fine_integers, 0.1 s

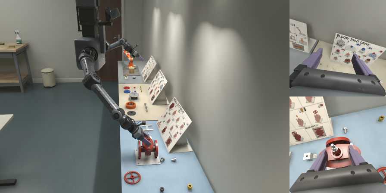R 570 -631 948, 70 15 -70, 21 -98 0, 67. L 393 546 1208, 72 26 -64, 34 -94 0, 94. Base. Camera 638 -1880 1856, -7 91 -42, 100 9 3
56955,-63122,94815,-28066,-3015,-11767,6698,39290,54561,120849,-26794,-4764,-12555,9400,0,0,0

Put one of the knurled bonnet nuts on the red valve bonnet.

56616,-63240,95317,-28082,-3018,-11741,6698,39317,54546,120876,-26795,-4760,-12555,9400,-3,-6,0
